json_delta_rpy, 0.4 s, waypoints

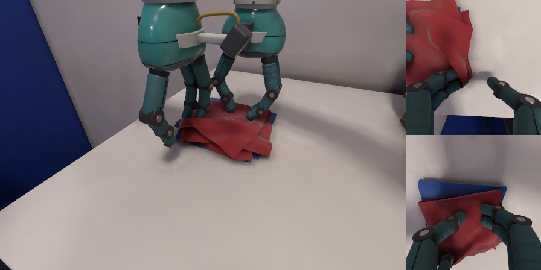R 494 110 35, 1 0 -100, 0 -100 0, 22, tips 0 -20 145, 12 19 147, -12 19 147. L 387 169 44, 4 0 -100, -100 5 -4, 43, tips 0 31 146, 12 -30 147, -12 -30 147. Base. Head 26 35. Camera 187 38 193, 73 36 -58, 44 -90 0

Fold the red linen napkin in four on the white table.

{"right": {"position": {"x": 0.6, "y": -0.2, "z": -3.6}, "grip": 0.18, "thumb": {"thumb_x": 0.0, "thumb_y": -0.3, "thumb_z": 0.0}, "index": {"index_x": 0.0, "index_y": 0.1, "index_z": 0.0}, "middle": {"middle_x": 0.0, "middle_y": 0.1, "middle_z": 0.0}}, "left": {"grip": 0.35, "thumb": {"thumb_x": 0.0, "thumb_y": 0.2, "thumb_z": 0.3}, "index": {"index_x": 0.0, "index_y": -0.5, "index_z": 0.1}, "middle": {"middle_x": 0.0, "middle_y": -0.3, "middle_z": 0.1}}, "base": {"forward": -0.1, "left": 0.0, "turn_left": 0.0}}
